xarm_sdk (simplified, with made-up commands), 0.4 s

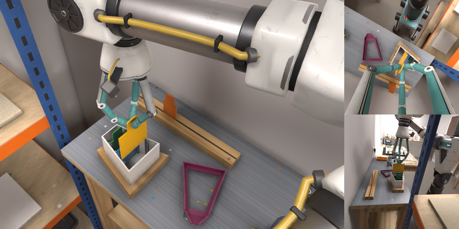R 429 40 1034, -1 1 -100, 9 100 1, 0, tips 0 -7 198, 5 3 198, -2 3 199. Camera 154 -228 1503, 55 35 -76, 58 -82 4
arm.set_servo_cartesian([429.0, 40.3, 1034.0, 179.6, -0.5, 174.6])
arm.set_gripper_position(0)
arm.move_thumb(0.0, -6.7, 198.4)
arm.move_index(4.8, 3.4, 198.3)
arm.move_middle(-2.5, 3.4, 198.5)

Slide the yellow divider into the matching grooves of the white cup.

arm.set_servo_cartesian([428.8, 40.8, 991.2, 179.6, -0.6, 174.5])
arm.set_gripper_position(169)
arm.move_thumb(0.0, 16.9, 188.4)
arm.move_index(-23.1, -13.9, 183.0)
arm.move_middle(24.8, -13.8, 182.7)
